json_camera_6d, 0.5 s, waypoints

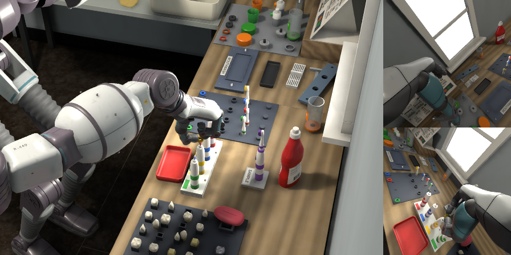R 25 34 1628, 2 74 68, 95 -22 22, 2, tips 24 40 134, 27 71 136, 9 55 81. L 255 -501 1921, 2 73 68, -83 -37 41, 119, tips 21 13 152, 30 -130 154, 6 -130 154. Camera 1269, -2 -73 -68
{"right": {"position": [0.025, 0.034, 1.628], "rotation": [-0.307, -0.639, 0.705, 0.951, -0.220, 0.215], "gripper": 0.002, "thumb": [0.024, 0.040, 0.134], "index": [0.027, 0.071, 0.136], "middle": [0.009, 0.055, 0.081]}, "left": {"position": [0.255, -0.501, 1.921], "rotation": [-0.553, 0.576, -0.602, -0.833, -0.367, 0.413], "gripper": 0.119, "thumb": [0.021, 0.013, 0.152], "index": [0.030, -0.130, 0.154], "middle": [0.006, -0.130, 0.154]}}

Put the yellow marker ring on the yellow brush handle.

{"right": {"position": [0.027, 0.040, 1.634], "rotation": [-0.308, -0.647, 0.698, 0.951, -0.215, 0.221], "gripper": 0.000, "thumb": [0.025, 0.044, 0.132], "index": [0.028, 0.067, 0.134], "middle": [0.009, 0.055, 0.081]}, "left": {"position": [0.255, -0.501, 1.921], "rotation": [-0.553, 0.576, -0.602, -0.833, -0.367, 0.413], "gripper": 0.119, "thumb": [0.021, 0.013, 0.152], "index": [0.030, -0.130, 0.154], "middle": [0.006, -0.130, 0.154]}}
